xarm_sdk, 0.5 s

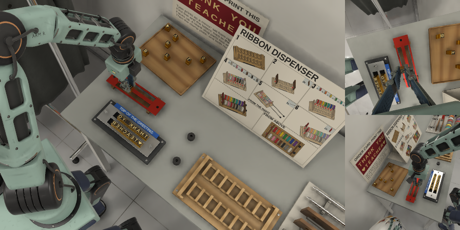R 403 209 96, 1 1 -100, 95 30 1, 14. Camera 172 -299 1129, 25 30 -92, 81 -59 3
arm.set_servo_cartesian([402.7, 208.8, 95.9, 179.2, -0.1, 107.3])
arm.set_gripper_position(87)

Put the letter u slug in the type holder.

arm.set_servo_cartesian([319.7, 175.9, 75.2, 179.5, 0.1, 105.4])
arm.set_gripper_position(51)
